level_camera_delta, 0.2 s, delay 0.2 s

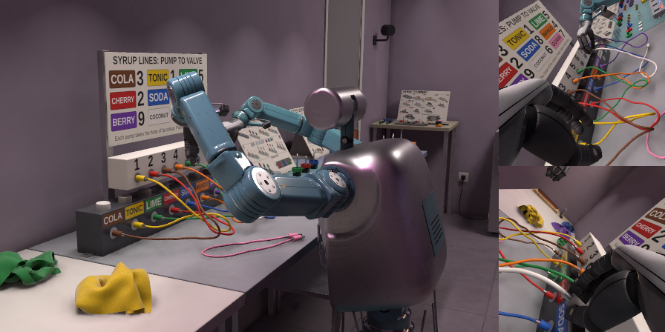R -96 304 1894, -29 92 -26, -58 -38 -72, 10, tips 15 33 124, 24 58 125, 6 58 125. L -141 232 1412, 0 98 19, 16 19 -97, 25, tips 15 -27 124, 24 -67 126, 6 -67 125. Base. Camera 520, 0 18 98, 100 0 0

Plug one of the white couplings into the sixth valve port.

R468504489496477503490t503527489i497487494m499488494 L500500500500500500499t500500500i500500500m500500500 B500500500
